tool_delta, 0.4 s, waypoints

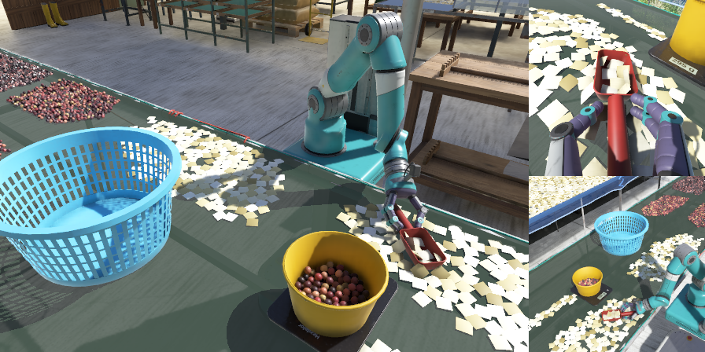R 316 584 675, 1 49 -87, -98 -17 -10, 34, tips 0 -25 122, 10 24 123, -10 24 123. Camera 608, -1 55 83, 100 2 0

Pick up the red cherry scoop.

R500500500500500500490t500507500i500493500m500493500
